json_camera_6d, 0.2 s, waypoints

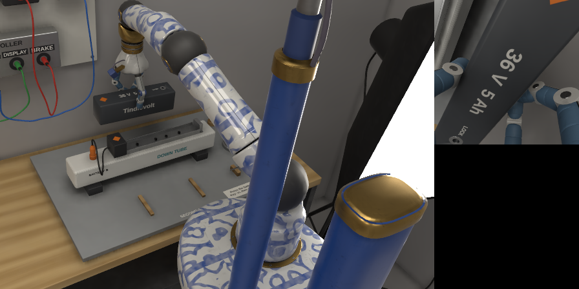R -250 -145 1441, -12 78 62, -54 -57 62, 41, tips 0 -51 146, 3 16 139, -8 16 139. Base. Camera 1797, 11 -78 -61
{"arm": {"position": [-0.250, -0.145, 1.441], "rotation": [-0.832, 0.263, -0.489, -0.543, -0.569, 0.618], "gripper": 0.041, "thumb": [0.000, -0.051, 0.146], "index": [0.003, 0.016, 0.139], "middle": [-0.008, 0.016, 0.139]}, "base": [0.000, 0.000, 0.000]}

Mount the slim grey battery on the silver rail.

{"arm": {"position": [-0.233, -0.158, 1.416], "rotation": [-0.832, 0.264, -0.488, -0.543, -0.573, 0.614], "gripper": 0.026, "thumb": [0.000, 0.005, 0.122], "index": [-0.014, -0.017, 0.114], "middle": [0.011, -0.014, 0.116]}, "base": [0.000, 0.000, -0.001]}
